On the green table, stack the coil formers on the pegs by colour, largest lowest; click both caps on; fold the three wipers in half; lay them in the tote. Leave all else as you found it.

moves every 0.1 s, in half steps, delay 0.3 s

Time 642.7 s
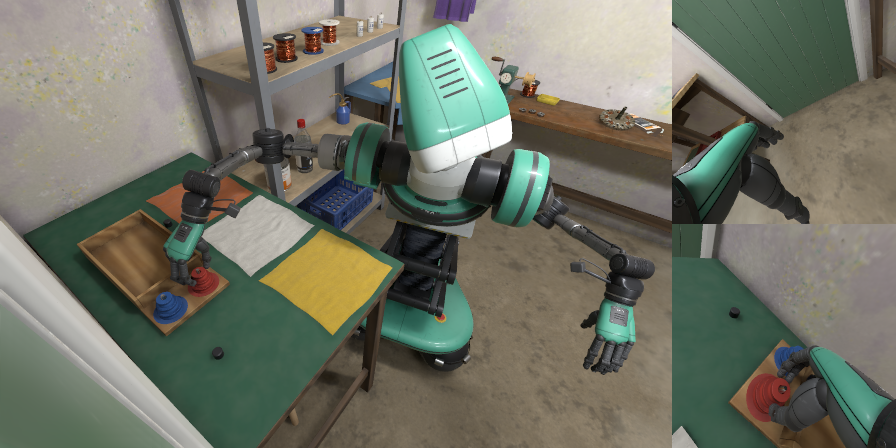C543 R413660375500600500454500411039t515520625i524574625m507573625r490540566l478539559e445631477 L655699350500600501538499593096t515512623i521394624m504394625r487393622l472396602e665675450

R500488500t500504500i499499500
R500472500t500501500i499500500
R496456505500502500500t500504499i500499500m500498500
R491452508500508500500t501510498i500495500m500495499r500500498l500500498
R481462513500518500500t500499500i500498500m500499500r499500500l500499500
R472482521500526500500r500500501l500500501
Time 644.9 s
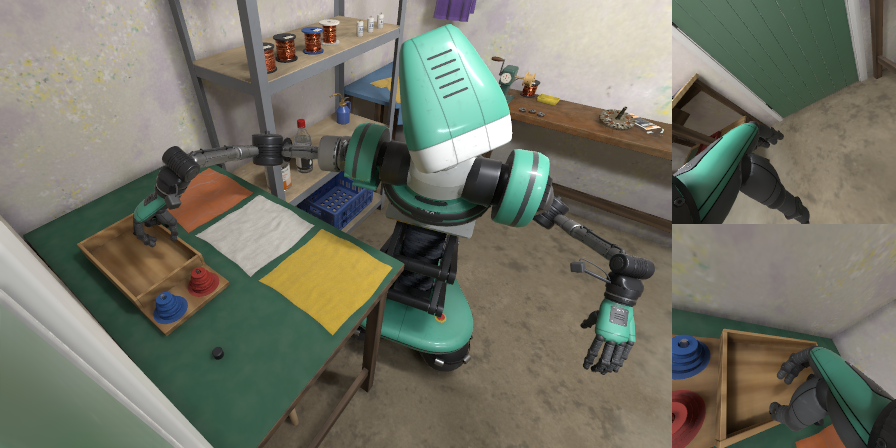C543 R386649395500600499403500476034t515522624i524571625m507571625r490540566l479539560e444632474 L655699350500600501538499593096t515512623i521394624m504394625r487393622l472396602e665675450

R478502539500532500500
R478502539502534501500
R477504538502534501500
R477506538500532500500
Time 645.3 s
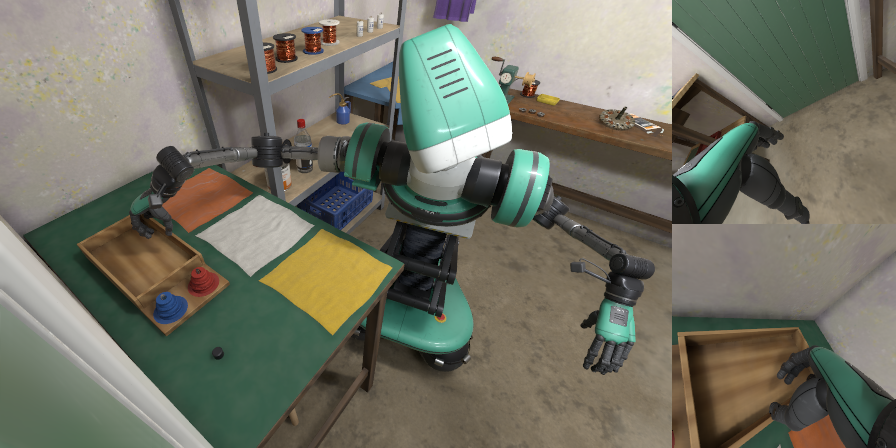C543 R381650402500600500400500499034t515522624i524571625m507571625r490540566l479539560e444633473 L655699350500600501538499593096t515512623i521394624m504394625r487393622l472396602e665675450

R477504538500532500500
R478504539500532500500
R479504537501534498500
R478504539501534498500
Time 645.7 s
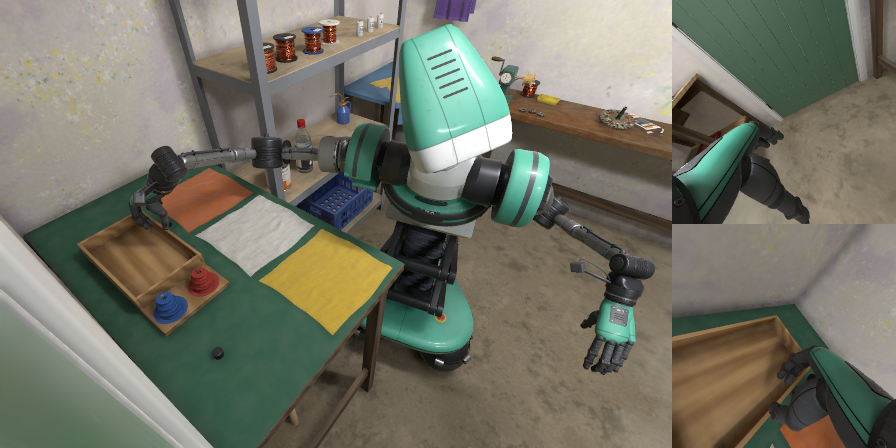C543 R376651410500600500403500523034t515522624i524571625m507571625r490540566l479539560e444633472 L655699350500600501538499593096t515512623i521394624m504394625r487393622l472396602e665675450

R477504538500534500500
R477506538502532501500
R482508547502532501500
R486514561502530501500
